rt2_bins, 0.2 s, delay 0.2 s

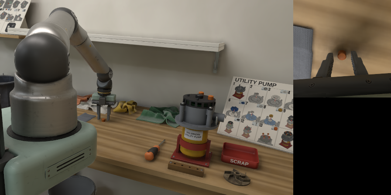R 600 290 21, 0 0 -100, 46 -89 0, 37. Base. Camera -325 -480 448, 84 48 -25, 51 -86 7

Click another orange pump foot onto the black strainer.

0 128 128 128 128 128 128 170 128 128 128
